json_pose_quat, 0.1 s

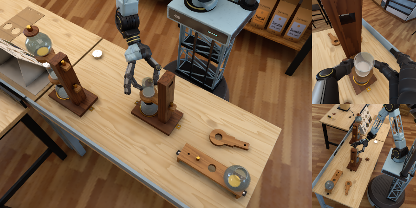R 557 53 230, 41 67 -62, 87 -50 3, 48, tips 0 -37 176, 30 95 177, 0 34 178, -30 94 176. Camera 1036 487 1116, -40 -33 -86, -61 80 -2
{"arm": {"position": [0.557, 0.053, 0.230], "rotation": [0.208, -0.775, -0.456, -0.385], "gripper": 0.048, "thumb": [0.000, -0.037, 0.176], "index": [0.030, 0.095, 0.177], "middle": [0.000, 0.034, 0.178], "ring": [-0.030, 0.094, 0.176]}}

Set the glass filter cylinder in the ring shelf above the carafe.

{"arm": {"position": [0.557, 0.053, 0.231], "thumb": [0.000, -0.038, 0.176], "index": [0.030, 0.094, 0.177], "middle": [0.000, 0.034, 0.179], "ring": [-0.030, 0.095, 0.176]}}
